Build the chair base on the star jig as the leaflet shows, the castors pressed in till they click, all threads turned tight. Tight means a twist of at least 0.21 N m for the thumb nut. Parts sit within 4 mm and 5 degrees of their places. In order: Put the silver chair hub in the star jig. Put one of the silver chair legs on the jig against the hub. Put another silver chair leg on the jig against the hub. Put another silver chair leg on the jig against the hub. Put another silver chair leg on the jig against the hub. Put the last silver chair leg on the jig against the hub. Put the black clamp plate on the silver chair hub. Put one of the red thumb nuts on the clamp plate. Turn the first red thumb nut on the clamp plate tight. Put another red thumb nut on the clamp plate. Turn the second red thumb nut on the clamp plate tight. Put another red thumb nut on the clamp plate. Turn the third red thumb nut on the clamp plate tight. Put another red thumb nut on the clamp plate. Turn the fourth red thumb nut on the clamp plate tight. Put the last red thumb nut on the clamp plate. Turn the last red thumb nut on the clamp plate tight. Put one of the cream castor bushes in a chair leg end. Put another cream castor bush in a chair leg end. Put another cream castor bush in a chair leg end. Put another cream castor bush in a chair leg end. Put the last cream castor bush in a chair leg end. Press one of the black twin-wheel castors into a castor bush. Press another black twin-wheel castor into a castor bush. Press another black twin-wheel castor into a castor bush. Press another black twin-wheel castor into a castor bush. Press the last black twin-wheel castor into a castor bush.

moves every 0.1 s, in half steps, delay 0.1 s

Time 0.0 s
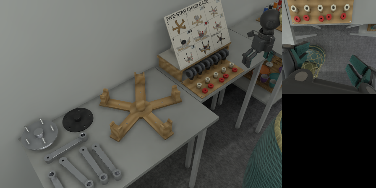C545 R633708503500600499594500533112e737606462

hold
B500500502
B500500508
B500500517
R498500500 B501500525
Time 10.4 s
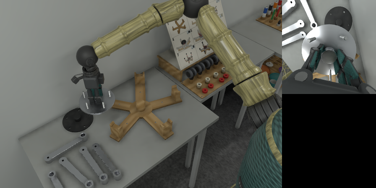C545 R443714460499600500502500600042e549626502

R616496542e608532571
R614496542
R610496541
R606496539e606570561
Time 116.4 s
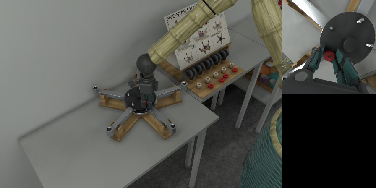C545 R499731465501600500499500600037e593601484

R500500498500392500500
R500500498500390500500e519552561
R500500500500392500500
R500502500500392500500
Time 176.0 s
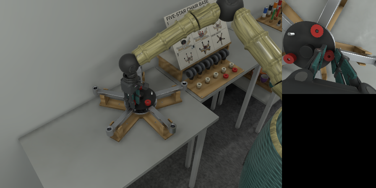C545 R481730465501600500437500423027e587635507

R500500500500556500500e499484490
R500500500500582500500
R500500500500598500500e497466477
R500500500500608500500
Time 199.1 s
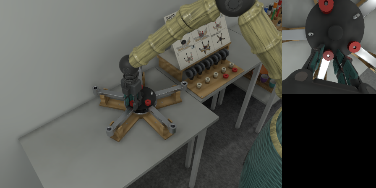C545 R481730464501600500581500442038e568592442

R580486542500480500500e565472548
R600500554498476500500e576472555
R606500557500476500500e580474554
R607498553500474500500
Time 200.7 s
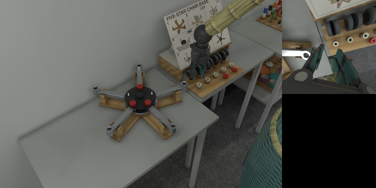C545 R567726509500600499600500510038e647583479

R606498557500474498500e581506495
R599500552500476498500e511472455
R591498549502480498500e459452435
R583504544502480496500e461466453
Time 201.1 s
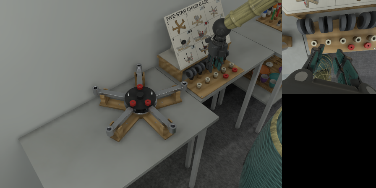C545 R593726522499600499595502530038e662580474

R583518544502480496500e487490488
R575542543502484498500e486506512
R555562533502488500500e478516532
R528562515502492498500e475524537
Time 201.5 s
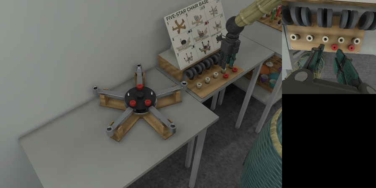C545 R610733531499600499591501542038e660581476

R511554505
R504536500
R502516500
hold
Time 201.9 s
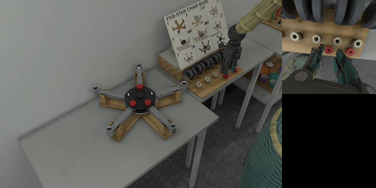C545 R612743533500600500589500545038e656585481

R498496498500500500500
hold
R500500500
R500512500
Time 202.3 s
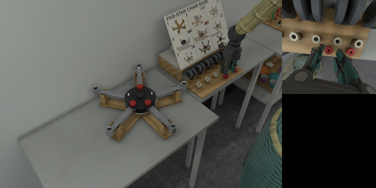C545 R612743533500600500589500545038e656585482

R498532498
R496544498
R498544500
R500532498
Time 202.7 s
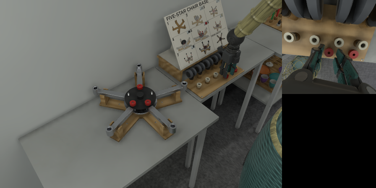C545 R612749533500600500590500545038e652588485

R500512498
hold
hold
R500500500500500500478
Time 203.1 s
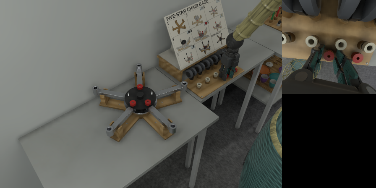C545 R612753533500600500590500545039e650590488

hold
hold
R498498498
hold
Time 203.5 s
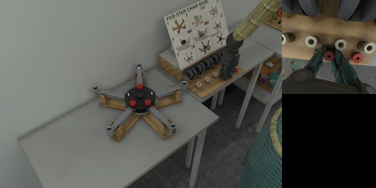C545 R612753533500600500590500545027e650590488

hold
hold
R500476500
R500448498
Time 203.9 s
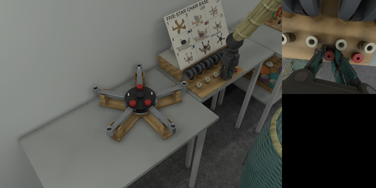C545 R612753533500600499590500545027e650590488

R498420496500496500500e544466451
R491406493500488500500
R470408484500464498500e523462440
R447422476500440498500e494466447
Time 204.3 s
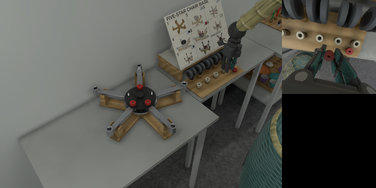C545 R610735532500600500586500551026e658583478

R431448468500426498500e497484473
R430474463498420500500e511504505
R432492466498418502500
R429500467498418502500
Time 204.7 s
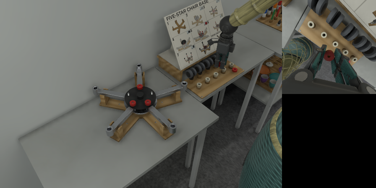C545 R596725525501600500545500589026e658578472

R428500465500416500500
R430498465500418500500
R430498465500420502500e510534548
R432500466500420502500
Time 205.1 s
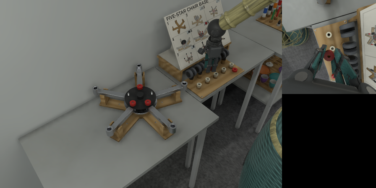C545 R580725517501600500483500599026e659584479

R432502466500418502500
R430500465498418502500
R430498465498418502500
R430500465500418502500e476540548
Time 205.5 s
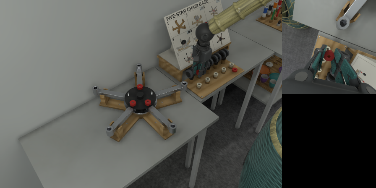C545 R565725510501600500428501570026e658591490

R430500465500420500500e471540545
R430500465500420500500
R430500465500418502500
R430500463500418502500
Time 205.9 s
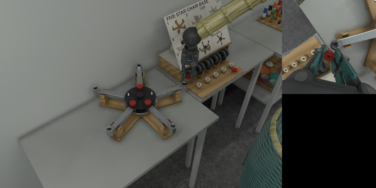C545 R547725501501600500400501506026e648601500

R432500466500420502500
R430500465498418502500
R430500465498418502500e448538528
R432500466500418500500e445536522
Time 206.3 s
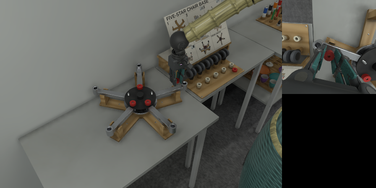C545 R534725495501600500412500453026e639606505

R430500465500418500500e442532517
R430500465500418502500e440530513
R432500466500422502500e444530512
R437500468500426502500
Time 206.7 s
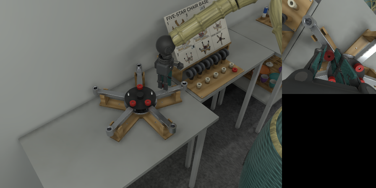C545 R519725487501600500456500410026e626613508

R449500474500438502500
R462500481500454502500
R479500487500476500500
R493500495500492500500
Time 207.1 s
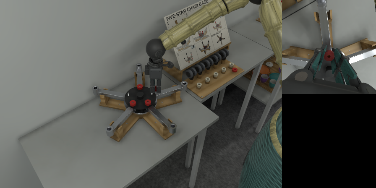C545 R508725482501600500497500400026e615618509

hold
R502498500
hold
hold
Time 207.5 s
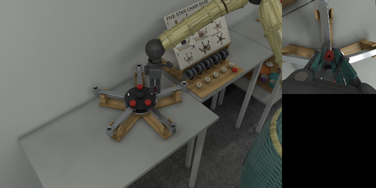C545 R508725482500600500497500400026e615618509

R484502500
R471504503
R478508501
R492512499
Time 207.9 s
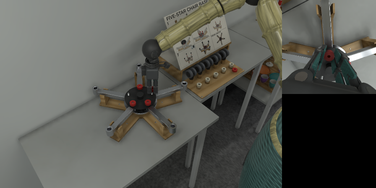C545 R504726483501600500497500400026e612619509

R502520498
R502526500
R500520500
hold
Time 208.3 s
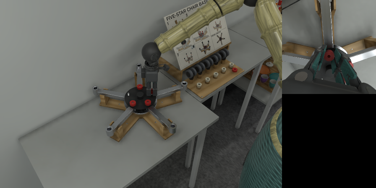C545 R504730483500600500497500400027e610620509

hold
R500504500500534500500e495494493
R500504500500570500500
R500504500500592500500
